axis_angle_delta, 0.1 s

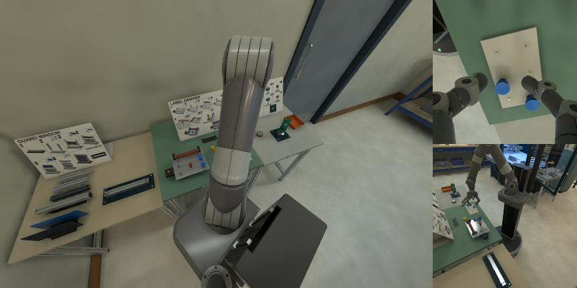R 266 -345 107, 1 -1 -100, 76 -65 1, 45, tips 0 -35 176, 30 124 157, 0 33 178, -30 124 157. Base. Head -45 53. Camera -8 104 886, 42 -43 -80, -71 -70 0

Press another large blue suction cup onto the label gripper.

position: -2.8 -3.1 -0.5; rotation: 0.08 0.01 1.00 6.1; gripper: 4.5; thumb: 0.0 0.0 0.0; index: 0.0 0.0 0.0; middle: 0.0 0.0 0.0; ring: 0.0 0.0 0.0
base: 0.0 0.0 0.0
